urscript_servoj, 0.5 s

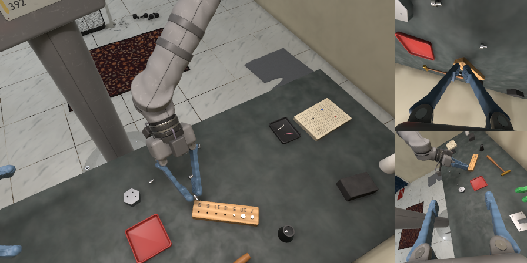R joints 37 62 -27 102 -95 90 -65, 515 -259 218, 14 77 -62, 92 -34 -21, 124. L joints 100 15 -131 99 -152 55 -82, 630 34 51, 61 -12 -78, 6 99 -10, 8. Camera 848 -91 667, -46 33 -82, 63 78 -4
servoj([0.6512, 1.0779, -0.4724, 1.7853, -1.6572, 1.5747, -1.1334]) # right
rq_move(0) # right
servoj([1.7376, 0.2580, -2.2890, 1.7282, -2.6470, 0.9685, -1.4267]) # left
rq_move(239) # left

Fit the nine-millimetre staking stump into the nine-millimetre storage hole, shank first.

servoj([1.4257, 0.4997, -1.8758, 1.7225, -2.7853, 0.9621, -0.7455]) # left
rq_move(241) # left
